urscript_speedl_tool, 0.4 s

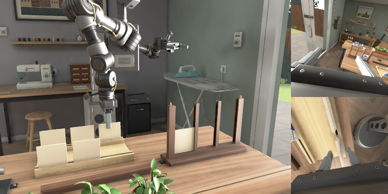R -175 353 1016, 0 100 1, -34 -1 94, 44. L 237 22 1644, 58 12 -81, -81 4 -58, 110. Base. Camera 461, 0 22 98, 100 0 0

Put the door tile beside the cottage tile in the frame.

speedl(in_tool([0.000, -0.001, 0.001, 0.00, 0.00, 0.00]), a=5) # right
rq_move(245) # right
speedl(in_tool([0.000, 0.000, 0.000, 0.00, 0.00, 0.00]), a=5) # left
rq_move(0) # left
set_base([0.000, 0.000, 0.000])
